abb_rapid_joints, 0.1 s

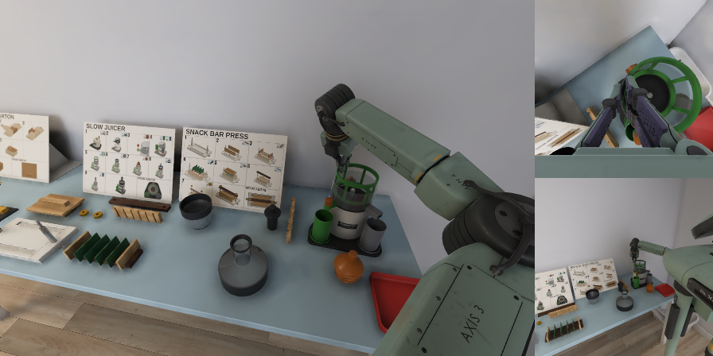R joints 31 105 -80 85 -104 92 74, 876 93 238, 47 -14 -87, -33 -94 -3, 6. Torso joints 618. Base. Camera 235 39 605, 73 36 -58, 45 -90 0
MoveAbsJ [30.9,104.7,-79.6,85.2,-104.0,92.1,73.6], vmax, fine, tool0;
g_MoveTo 5.5;
Set_torso [618.1];
Set_base [0.0,0.0,0.0];

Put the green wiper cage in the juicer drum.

MoveAbsJ [31.2,103.7,-80.5,86.5,-104.8,91.2,74.6], vmax, fine, tool0;
g_MoveTo 0.0;
